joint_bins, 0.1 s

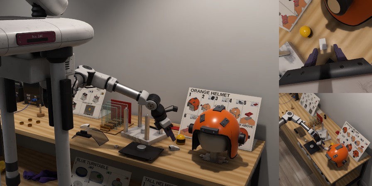R joints -32 92 109 100 112 48 -43, 813 -199 86, 40 -28 -87, -58 -82 -1, 52. Torso joints 677. Base. Camera -626 -981 752, 80 55 -26, 57 -82 2

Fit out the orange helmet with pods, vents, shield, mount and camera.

126 124 130 127 136 125 125 121 128 128 128 128
